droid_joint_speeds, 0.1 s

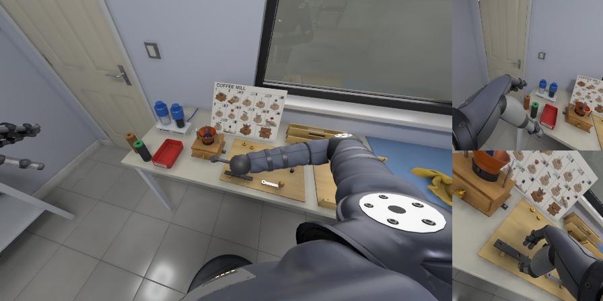R joints 55 51 -89 118 24 -92 113, 461 -251 65, -1 0 -100, 76 -65 0, 36, tips 15 21 125, 24 73 126, 6 72 126, -10 40 66, -22 39 60. L joints 21 55 9 115 79 -62 39, 542 296 401, 28 -70 -65, -95 -12 -28, 96, tips 15 12 123, 21 -106 124, 4 -106 125, -13 -107 122, -28 -104 102. Torso joints 784. Base. Head -24 49. Camera 121 -31 672, 60 -27 -75, -41 -91 0

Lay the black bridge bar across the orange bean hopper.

[-0.11, -0.06, -0.04, -0.14, -0.12, 0.11, 0.04, 0.62, 0.000, 0.000, 0.000, 0.000, -0.010, 0.000, 0.000, 0.000, 0.000, 0.000, 0.000, 0.000, 0.000, 0.000, 0.000, -0.01, 0.00, 0.01, 0.00, 0.00, 0.00, 0.00, 0.00, 0.000, 0.000, 0.000, 0.000, 0.000, 0.000, 0.000, 0.000, 0.000, 0.000, 0.000, 0.000, 0.000, 0.000, 0.000, 0.000, 0.000, 0.000, 0.00, 0.00, 0.00]
